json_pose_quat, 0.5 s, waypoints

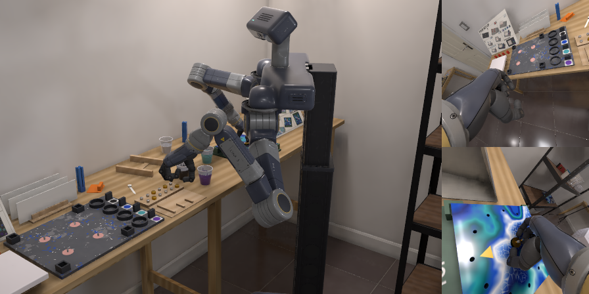R 178 -572 38, 0 0 -100, -97 -25 0, 17, tips 17 24 106, 17 69 107, 6 43 74, -10 41 64, -22 39 58. L 322 380 274, 0 0 -100, -100 0 0, 15, tips 17 -26 107, 17 -68 108, 6 -44 74, -10 -40 66, -21 -39 60. Base. Camera 24 1742 934, 11 -92 -36, -99 -12 0
{"right": {"position": [0.178, -0.572, 0.038], "rotation": [0.001, 0.792, -0.611, -0.001], "gripper": 0.017, "thumb": [0.017, 0.024, 0.106], "index": [0.017, 0.069, 0.107], "middle": [0.006, 0.043, 0.074], "ring": [-0.010, 0.041, 0.064], "little": [-0.022, 0.039, 0.058]}, "left": {"position": [0.322, 0.380, 0.274], "rotation": [0.001, 0.708, -0.706, 0.001], "gripper": 0.015, "thumb": [0.017, -0.026, 0.107], "index": [0.017, -0.068, 0.108], "middle": [0.006, -0.044, 0.074], "ring": [-0.010, -0.040, 0.066], "little": [-0.021, -0.039, 0.060]}, "base": [0.000, 0.000, 0.000]}

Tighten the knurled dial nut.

{"right": {"position": [0.178, -0.572, 0.037], "rotation": [0.001, 0.849, -0.529, -0.001], "gripper": 0.014, "thumb": [0.017, 0.026, 0.106], "index": [0.017, 0.068, 0.107], "middle": [0.005, 0.043, 0.074], "ring": [-0.010, 0.040, 0.066], "little": [-0.021, 0.039, 0.060]}, "left": {"middle": [0.006, -0.044, 0.073]}}
